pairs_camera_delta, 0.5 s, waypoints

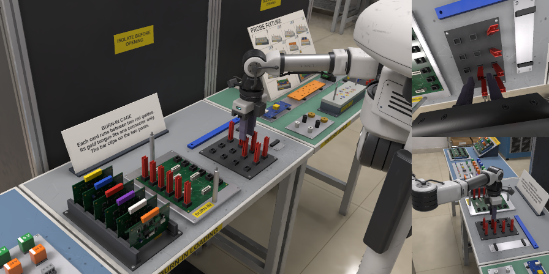R 123 -11 1259, -5 85 52, 65 -37 66, 29. Base. Camera 737, 5 -85 -52

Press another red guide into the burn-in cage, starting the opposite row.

position x=-2 y=+24 z=+14 rotation rx=-0.1 ry=-0.2 rz=-0.1 | base forward=+1 left=+0 turn_left=+0.0
